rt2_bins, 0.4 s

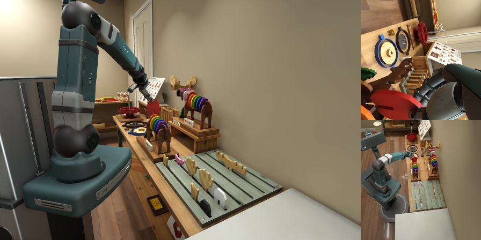R 85 569 1093, 47 39 -79, -60 80 3, 4, tips 15 36 124, 25 55 126, 7 56 125. Base. Camera 448 -418 1254, -18 95 -26, 98 19 3

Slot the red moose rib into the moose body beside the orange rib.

0 128 127 111 128 128 128 255 128 128 128 128 128 128 128 128 128 128 128 128
